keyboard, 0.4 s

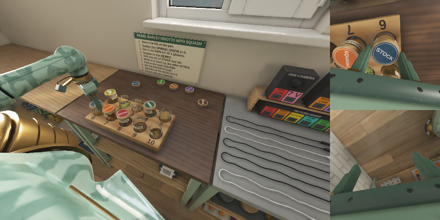R 422 582 -520, 1 100 0, -77 1 64, 110. L -330 390 437, 1 100 0, -70 1 71, 54. Base. Head 40 45. Camera 1311, 0 71 71, 100 0 0

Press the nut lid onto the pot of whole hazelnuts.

L> z13
